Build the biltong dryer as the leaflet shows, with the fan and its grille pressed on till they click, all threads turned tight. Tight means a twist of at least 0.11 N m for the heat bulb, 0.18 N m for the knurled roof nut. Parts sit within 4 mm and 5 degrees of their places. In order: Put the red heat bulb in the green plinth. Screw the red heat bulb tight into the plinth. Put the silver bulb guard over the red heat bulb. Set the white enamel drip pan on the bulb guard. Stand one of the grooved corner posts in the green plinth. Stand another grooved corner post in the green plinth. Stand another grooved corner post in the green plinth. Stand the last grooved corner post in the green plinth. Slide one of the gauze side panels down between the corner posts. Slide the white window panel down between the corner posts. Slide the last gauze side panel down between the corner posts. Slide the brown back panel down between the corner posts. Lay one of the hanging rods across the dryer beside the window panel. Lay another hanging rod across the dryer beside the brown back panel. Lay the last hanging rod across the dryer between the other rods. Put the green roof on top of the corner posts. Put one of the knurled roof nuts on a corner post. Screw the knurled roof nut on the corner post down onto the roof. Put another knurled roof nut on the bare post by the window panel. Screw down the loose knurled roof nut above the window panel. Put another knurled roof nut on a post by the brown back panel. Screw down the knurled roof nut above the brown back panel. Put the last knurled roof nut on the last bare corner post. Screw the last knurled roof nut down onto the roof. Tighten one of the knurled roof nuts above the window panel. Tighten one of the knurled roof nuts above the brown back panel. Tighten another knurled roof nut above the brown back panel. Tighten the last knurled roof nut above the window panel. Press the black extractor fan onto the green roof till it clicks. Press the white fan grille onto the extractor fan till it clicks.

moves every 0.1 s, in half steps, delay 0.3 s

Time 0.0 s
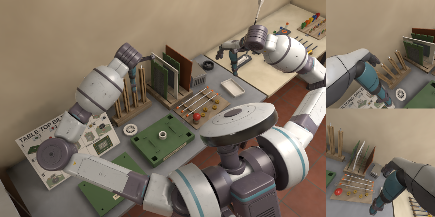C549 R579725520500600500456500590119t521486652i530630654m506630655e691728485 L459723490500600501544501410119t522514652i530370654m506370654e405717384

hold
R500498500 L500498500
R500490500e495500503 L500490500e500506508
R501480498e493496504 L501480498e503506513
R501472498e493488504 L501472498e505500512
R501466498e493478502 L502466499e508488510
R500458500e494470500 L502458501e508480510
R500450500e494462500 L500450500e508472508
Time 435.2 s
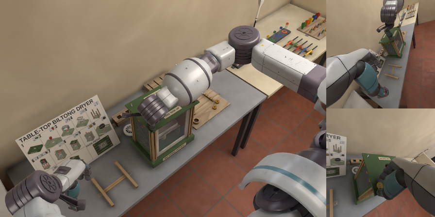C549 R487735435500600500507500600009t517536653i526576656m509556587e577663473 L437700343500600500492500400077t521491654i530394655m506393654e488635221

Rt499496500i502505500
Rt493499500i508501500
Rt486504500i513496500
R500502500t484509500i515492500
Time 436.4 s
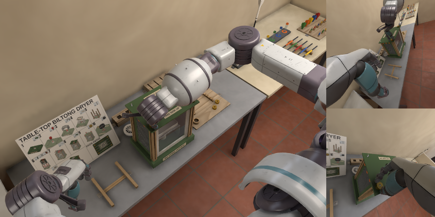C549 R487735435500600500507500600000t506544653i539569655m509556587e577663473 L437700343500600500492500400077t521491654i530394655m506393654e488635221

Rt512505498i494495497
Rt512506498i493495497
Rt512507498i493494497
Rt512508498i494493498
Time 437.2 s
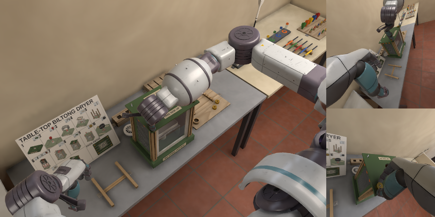C549 R487735435500600500507500600010t517536654i525576655m509556587e577663473 L437700343500600500492500400077t521491654i530394655m506393654e488635221

Rt496498499i505503500
Rt489502500i511500500
Rt484507500i515495500
Rt486509500i513492500
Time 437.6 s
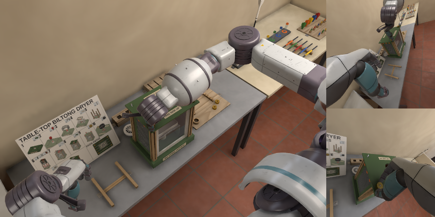C549 R487735435500600500507500600015t521532653i524579655m509556587e577663473 L437700343500600500492500400077t521491654i530394655m506393654e488635221

Rt494509500i506492500
Rt503510500i499491499
Rt508511499i494490497
Rt509507500i494492498
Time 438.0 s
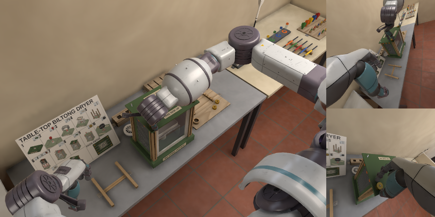C549 R487735435500600500507500600006t504539653i541574655m509556587e577663473 L437700343500600500492500400077t521491654i530394655m506393654e488635221

Rt509505500i495494498
Rt510504499i496495498
Rt511505499i495495498
Rt511505498i493495497
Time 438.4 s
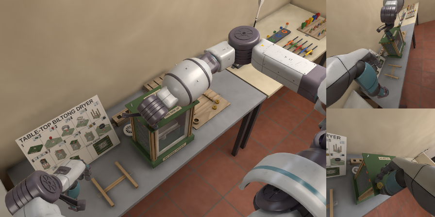C549 R487735435500600500507500600000t506544653i538569655m509556587e577663473 L437700343500600500492500400077t521491654i530394655m506393654e488635221

Rt512506498i493495497
Rt512507498i493494497
Rt512508497i494493497
Rt511509497i495493497
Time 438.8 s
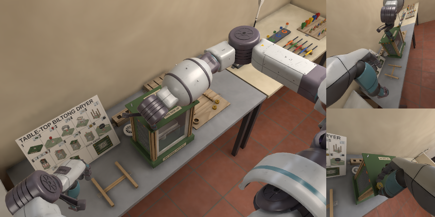C549 R487735435500600500507500600005t511539653i533573655m509556587e577663473 L437700343500600500492500400077t521491654i530394655m506393654e488635221

Rt506500500i496502500
Rt504498500i499504500
Rt502496500i500506500
Rt498497500i503504500
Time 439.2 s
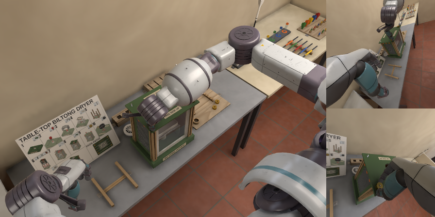C549 R487735435500600500507500600010t519535653i524576655m509556587e577663473 L437700343500600500492500400077t521491654i530394655m506393654e488635221

Rt491500500i508501500
Rt485505500i514496501
Rt484509499i514492500
Rt490509500i509491500
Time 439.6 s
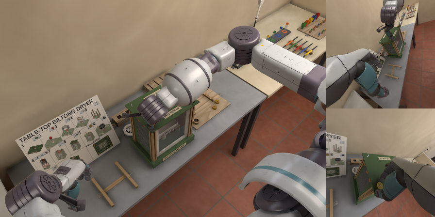C549 R487735435500600500507500600016t520532653i526581655m509556587e577663473 L437700343500600500492500400077t521491654i530394655m506393654e488635221

Rt499510500i501491499
Rt507510500i495490498
Rt510510499i494490497
Rt510505499i496494498
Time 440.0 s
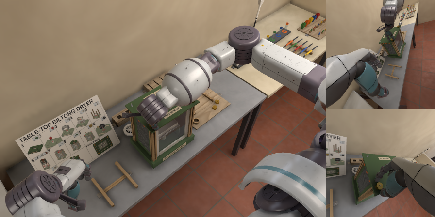C549 R487735435500600500507500600004t503540653i541572655m509556587e577663473 L437700343500600500492500400077t521491654i530394655m506393654e488635221

Ri496495498
Rt511504500i495495498
Rt511505499i494495497
Rt512505498i493495497
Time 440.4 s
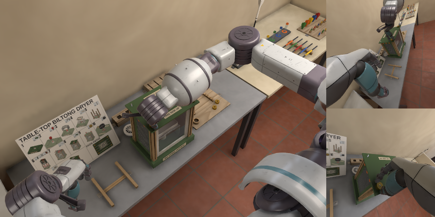C549 R487735435500600500507500600000t506543653i538569655m509556587e577663473 L437700343500600500492500400077t521491654i530394655m506393654e488635221

Rt513506498i493495497
Rt513507498i493494498
Rt513509498i495493498
Ri496493498
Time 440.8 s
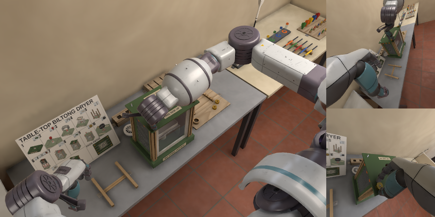C549 R487735435500600500507500600005t511539653i532573655m509556587e577663473 L437700343500600500492500400077t521491654i530394655m506393654e488635221

Rt506498500i497503500
Rt504496500i498506500
Rt502496500i500506500
Rt495499500i506503500
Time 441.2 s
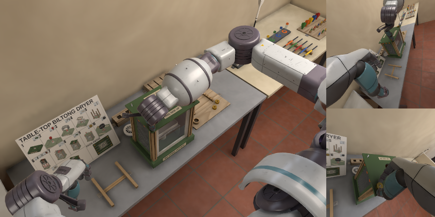C549 R487735435500600500507500600009t517536653i525576655m509556587e577663473 L437700343500600500492500400077t521491654i530394655m506393654e488635221

Rt488503500i513498500
Rt484508500i515493500
Rt488509500i512491500
Rt496509499i504492499
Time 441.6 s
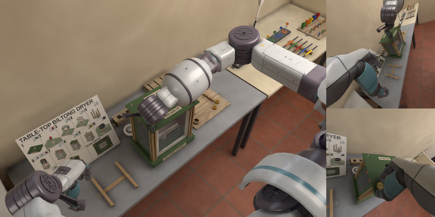C549 R487735435500600500507500600016t517532653i527581655m509556587e577663473 L437700343500600500492500400077t521491654i530394655m506393654e488635221

Rt504510499i497491498
Rt508510499i493490498
Rt509506500i495493499
Rt509505500
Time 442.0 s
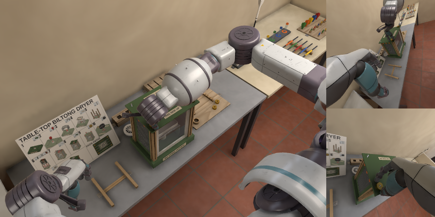C549 R487735435500600500507500600001t504542653i541571655m509556587e577663473 L437700343500600500492500400077t521491654i530394655m506393654e488635221

Rt510505499i496495497
Rt511505499i495496497
Rt512505498i493496497
Rt514505499i493496498
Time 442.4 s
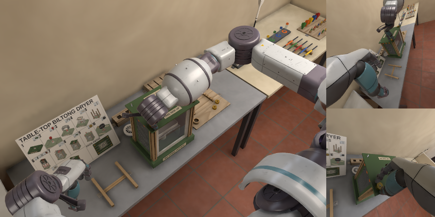C549 R487735435500600500507500600000t506543653i537569655m509556587e577663473 L437700343500600500492500400077t521491654i530394655m506393654e488635221

Rt515506499i493495498
Rt515507499i494494498
Rt514509498i495494498
Rt511509498
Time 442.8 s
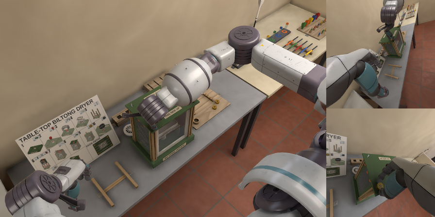C549 R487735435500600500507500600005t509539653i531573655m509556587e577663473 L437700343500600500492500400077t521491654i530394655m506393654e488635221

Rt509504499i498499499
Rt507497500i499505500
Rt506495500i500506500
hold
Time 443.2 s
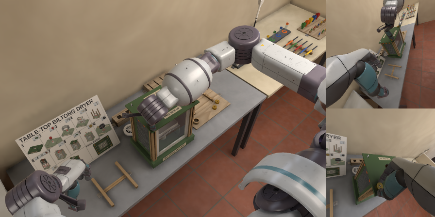C549 R487735435500600500507500600009t515536653i524575655m509556587e577663473 L437700343500600500492500400077t521491654i530394655m506393654e488635221

hold
hold
hold
Rm500500501
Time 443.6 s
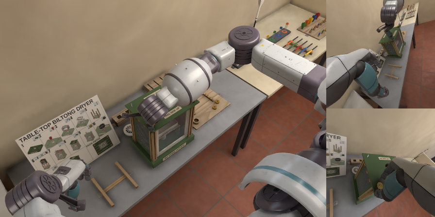C549 R487735435500600500507500600016t521531653i524580655m509556587e577663473 L437700343500600500492500400077t521491654i530394655m506393654e488635221

Rt500501500i499503500m499499505
Rm499499506
R500500500i498504500m500500503
Rt500498500i498506500m500500502
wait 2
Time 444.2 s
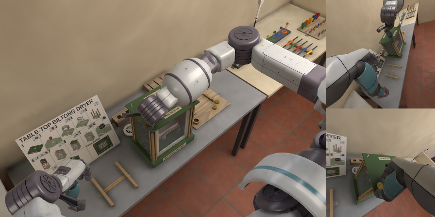C549 R487735435500600500507500600016t521532653i523582655m508555592e577663473 L437700343500600500492500400077t521491654i530394655m506393654e488635221

R500498500i500501500
R500486500i500499500e498474499
R500468500e496444499
R498442499e497408497
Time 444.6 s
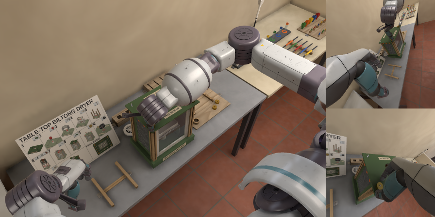C549 R487735435500600500507500600021t521530653i522588655m508555593e577663473 L437700343500600500492500400077t521491654i530394655m506393654e488635221

R500424500500496500500e501408498
R500406500498488499500e515432506
R503400503498482499500e528448513
R512414516500478500500
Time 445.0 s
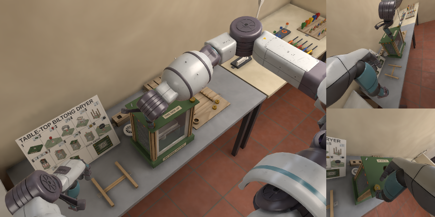C549 R487727435500600500507500600021t521530653i522587655m508555593e576653472 L437700343500600500492500400077t521491654i530394655m506393654e488635221

R524440527500476500500
R544480545499476498500
R559508561498476499500e594496553
R576532580498474499500e618506562
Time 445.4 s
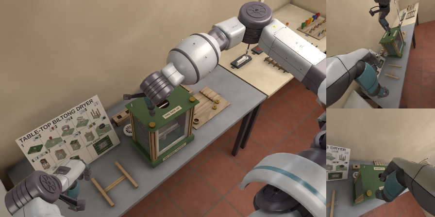C549 R488709436500600500494500600021t521530653i522587655m508555593e581640475 L437700343500600500492500400077t521491654i530394655m506393654e489635221

R588540591500470500500e639514563
R597546598500468500500e654520559
R597546598499468502500e661522548
R595546595498470501500e664524537
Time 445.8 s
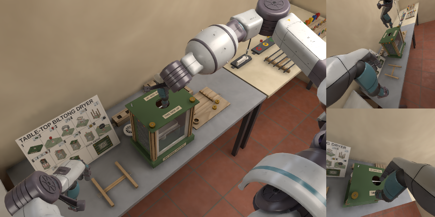C549 R501711449500600500476500597021t521530653i522587655m508555593e599638485 L437700343500600500492500400077t521491654i530394655m506393654e489635221

R595546595498470499500e663526524
R593546595498468499500e664526514
R595548597498468499500e661528503
R595548597500470500500e655528493
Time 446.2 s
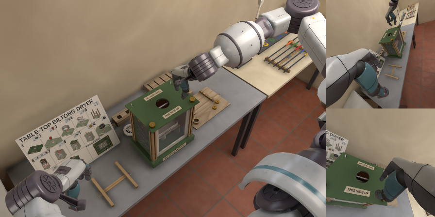C549 R520720469500600500455500589021t521530653i522587655m508555593e630643495 L437700343500600500492500400077t521491654i530394655m506393654e489635221

R595544597499470502500e648524481
R595548595498468501500e637522474
R595548597498468501500e624518470
R593554595499468502500e608518468
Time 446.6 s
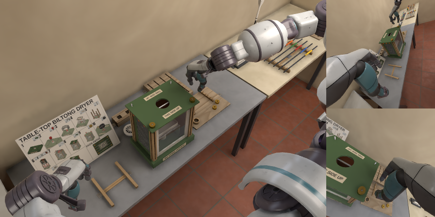C549 R539730489501600500436500577021t521530653i522587655m508555593e662648496 L437700343500600500492500400077t521491654i530394655m506393654e489635221

R587560593499468502500
R581572585500466500500
R575592577498464499500
R562604562500462500500e514518495
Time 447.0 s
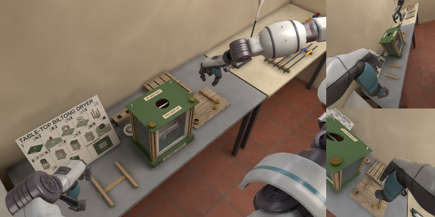C549 R558740508500600500420500560021t521530653i522587655m508555593e688652490 L437700343500600500492500400077t521491654i530394655m506393654e489635221

R549610550499464502500e491520504
R533616533500466500500e472528511
R521618524500468500500e463544513
R513620512500470500500e462558513
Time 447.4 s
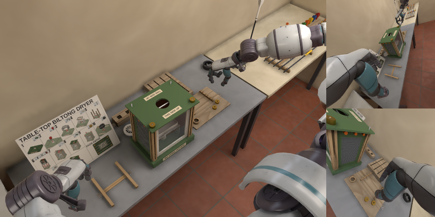C549 R572759523500600500408501538021t521530653i522587655m508555593e697656487 L437700343500600500492500400077t521491654i530394655m506393654e489635221

R507614506501472502500e465570507
R502596501501478502500
R501570498500484500500
R501542498500490500500
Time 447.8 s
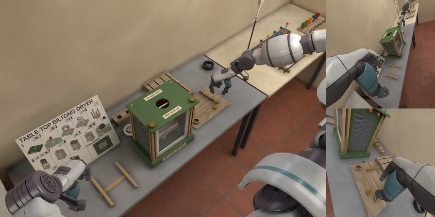C549 R576783528501600499402501518021t521530653i522587655m508555593e690664489 L437700343500600500492500400077t521491654i530394655m506393654e488635221

hold
hold
hold
hold
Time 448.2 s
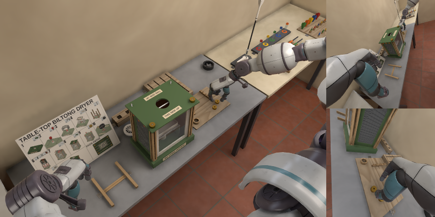C549 R576796528500600499400500508021t521530653i522587655m508555593e686675489 L437700343500600500492500400077t521491654i530394655m506393654e489635221

R500502500
hold
hold
hold
R496514501
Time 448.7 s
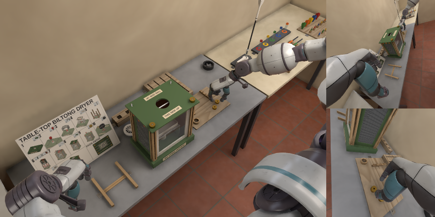C549 R576796528500600500400500508021t521530653i522587655m508555593e686676489 L437700343500600500492500400077t521491654i530394655m506393654e488635221

R494532500
R492554500
R491562502502500501500
R495558503e478534498
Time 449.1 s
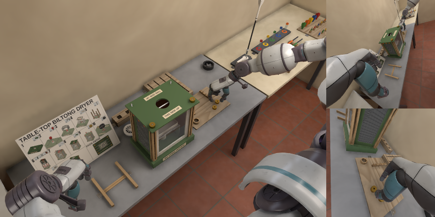C549 R576797528500600500400500508021t521530653i522587655m508555593e685676489 L437700342500600500492500400077t521491654i530394655m506393654e488635221

R498540501e484524500
R500520500e492512498
Re498504499
hold
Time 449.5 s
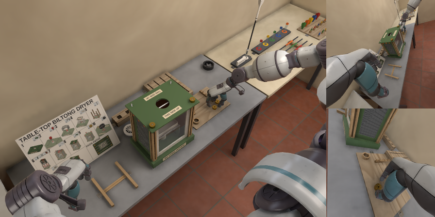C549 R575809528500600500400500508021t521530653i522587655m508555593e681684489 L437700343500600500492500400077t521491654i530394655m506393654e488635221

hold
R500500500
Rt500503500i500496500
Rt501504500i501495500
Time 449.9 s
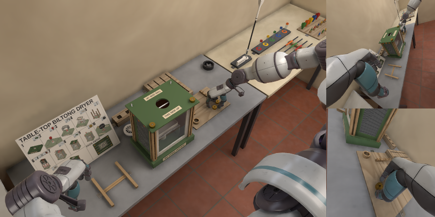C549 R575810528500600500400500508021t521530653i522587655m508555593e679686489 L437700343500600500492500400077t521491654i530394655m506393654e488635221

Ri501494500
Rt500503500i501494500
Rt500503500i501495500
Rt500503500i501495500
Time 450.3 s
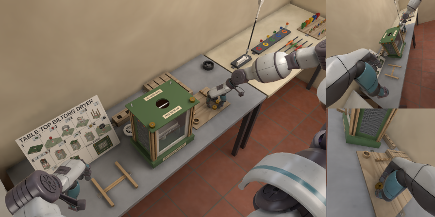C549 R575810528500600500400500508016t521533653i523583655m508555593e680686489 L437700343500600500492500400077t521491654i530394655m506393654e489635221

Rt500499500i500499500
Rt500502500i500496499m500500499
Rt500506499i500493498m500500496
Rt501509498i501492498
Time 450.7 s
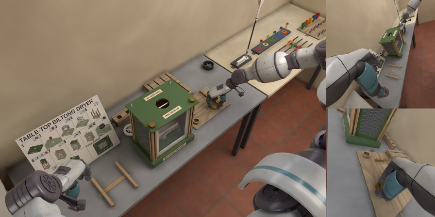C549 R575810528500600500400500508011t522535653i524578655m508555593e680686489 L437700343500600500492500400077t521491654i530394655m506393654e489635221

Ri501493498m500500496
Rt501509498i501492498m500500496
Ri501491498m500500496
Rm500500496
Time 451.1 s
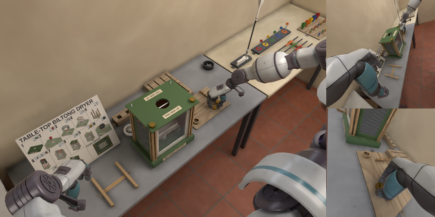C549 R575810528500600500400500508010t521535653i524577655m508555589e680686489 L437700343500600500492500400077t521491654i530394655m506393654e489635221

hold
R500498500m500500496
R500484500
R500466500500498500500m500500496
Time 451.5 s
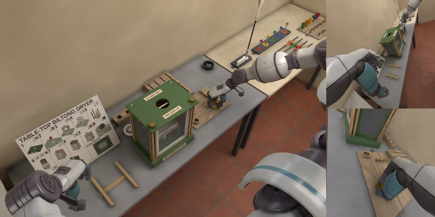C549 R575810528500600500400500508010t521535653i524576655m509555584e680686489 L437700343500600500492500400077t521491654i530394655m506393654e489635221

R499438502500494500500
R499414502500492500500e524452502
R496388499500488500500e531440502
R490372497498486499500e531440500
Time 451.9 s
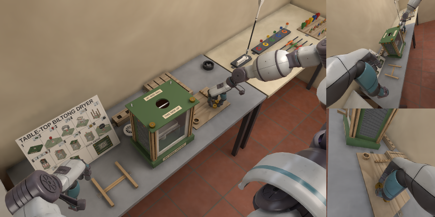C549 R575806528500600500400500507010t521535653i524576655m509555580e681684489 L437700343500600500492500400077t521491654i530394655m506393654e489635221

R476372490498484499500e520448501
R456374485498484499500e500452506
R432386474498482499500e476458512
R415398468498484499500e458464518
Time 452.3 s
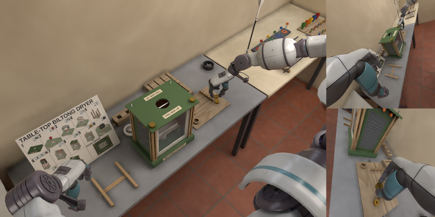C549 R574783527500600501400500498010t521535653i524576655m509555579e687673489 L437700343500600500492500400077t521491654i530394655m506393654e488635221

R404408463498484499500e443468520
R400412462501484498500
R398410463500484500500
R400412462498484499500
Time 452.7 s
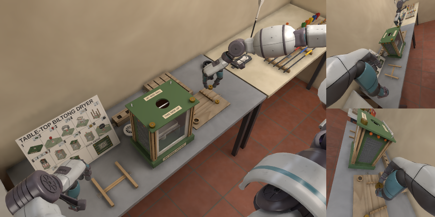C549 R560761522500600501401500487010t521535653i524576655m509555579e684664491 L437700343500600500492500400077t521491654i530394655m506393654e488635221

R404414463498486499500e424468513
R402412462500486500500e420462512
R400412464500486500500e417464507
R403418460500484500500e416470507
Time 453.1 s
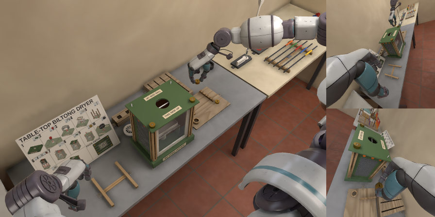C549 R540743514500600500403500476010t521535653i524576655m509555579e671659495 L437700343500600500492500400077t521491654i530394655m506393654e488635221

R410420466499486502500e421470502
R423432470499488502500
R442458479500490500500
R461486484500490500500
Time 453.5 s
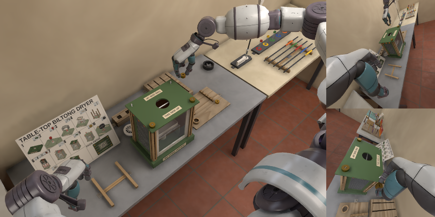C549 R520725506500600501406500466010t521535653i524576655m509555579e654651497 L437700343500600500492500400077t521491654i530394655m506393654e489635221

R479528493500492500500
R492550498499492502500e485524500
R498554499e492524500
R502542501
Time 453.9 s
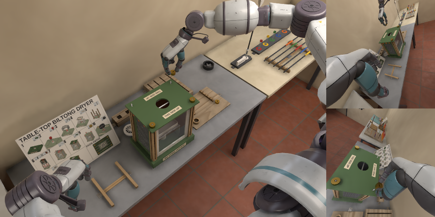C549 R509719502500600500409501459010t521535653i524576655m509555579e642649496 L437700342500600500492500400077t521491654i530394655m506393654e488635221

R500524500
hold
hold
hold
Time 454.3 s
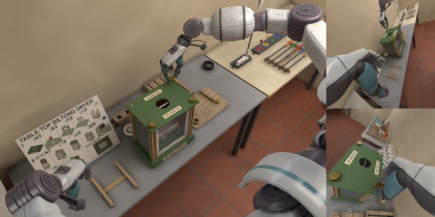C549 R509728502500600500410500456010t521535653i524576655m509555579e639653496 L437700343500600500492500400077t521491654i530394655m506393654e488635221

hold
R497500503
R492498506t502509498m500501499
hold
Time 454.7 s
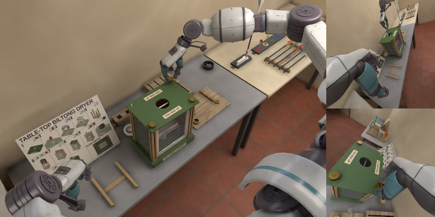C549 R508729502500600500410500457010t521535653i524576655m509555579e639654496 L437700343500600500492500400077t521491654i530394655m506393654e488635221

hold
hold
hold
hold
